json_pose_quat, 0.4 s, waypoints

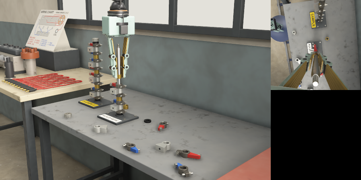R 616 -405 931, -1 1 -100, 96 -28 -1, 25. Camera -299 -1497 1227, 66 71 -26, 73 -68 -1
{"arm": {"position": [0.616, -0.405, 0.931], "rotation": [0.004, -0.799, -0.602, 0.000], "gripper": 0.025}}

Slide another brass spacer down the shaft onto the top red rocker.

{"arm": {"position": [0.617, -0.405, 0.905], "rotation": [-0.001, -0.799, -0.602, -0.001], "gripper": 0.015}}
